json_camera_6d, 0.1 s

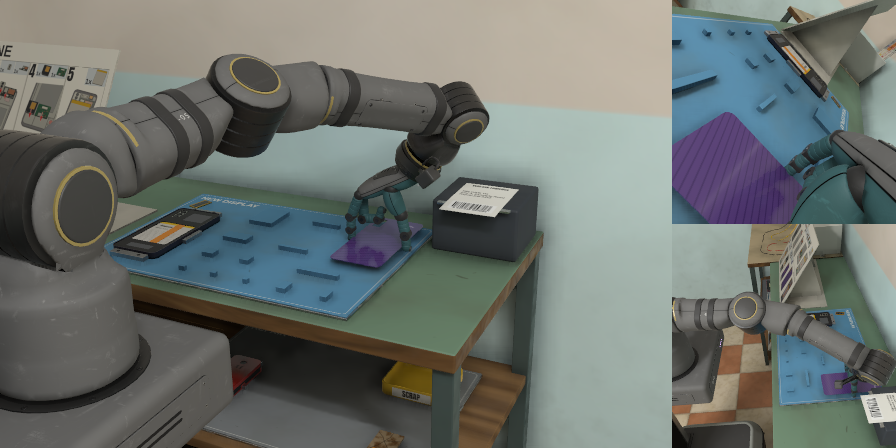R 58 20 1153, 1 93 37, -89 -16 42, 49, tips 13 -4 104, 13 78 105, 5 37 59. Base. Camera 1278, -3 -93 -36
{"arm": {"position": [0.058, 0.020, 1.153], "rotation": [-0.453, 0.338, -0.825, -0.892, -0.160, 0.424], "gripper": 0.049, "thumb": [0.013, -0.004, 0.104], "index": [0.013, 0.078, 0.105], "middle": [0.005, 0.037, 0.059]}, "base": [0.000, 0.000, 0.000]}

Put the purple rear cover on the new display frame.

{"arm": {"position": [0.058, 0.021, 1.153], "rotation": [-0.453, 0.337, -0.825, -0.892, -0.164, 0.422], "gripper": 0.035, "thumb": [0.014, 0.006, 0.106], "index": [0.013, 0.071, 0.106], "middle": [0.005, 0.037, 0.056]}, "base": [0.000, 0.000, 0.000]}
